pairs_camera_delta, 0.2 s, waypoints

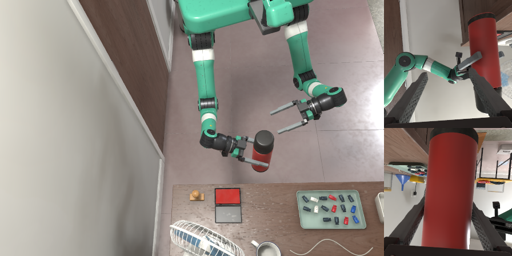R 300 110 1239, 96 27 6, 22 -87 43, 74. L 349 -24 1260, -87 39 31, 21 85 -48, 80. Base. Camera 1293, -13 -47 -88

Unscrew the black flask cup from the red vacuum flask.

R: position x=+5 y=-17 z=+48 rotation rx=-1.6 ry=-5.5 rz=-10.5 grip=-10 | L: position x=+0 y=+1 z=+0
